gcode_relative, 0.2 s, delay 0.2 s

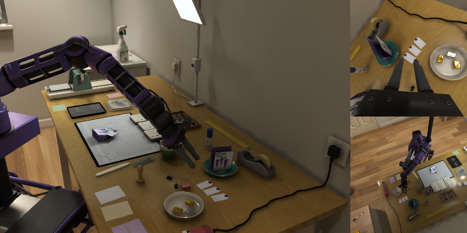R 754 125 109, 55 20 -81, -14 -94 -32, 28. Camera 976 -808 710, -27 87 -41, 95 30 1

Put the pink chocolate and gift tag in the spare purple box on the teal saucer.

G91 G1 X-6.4 Y-5.1 Z-10.2 A-3.3 B-1.6 C6.5 S28.0
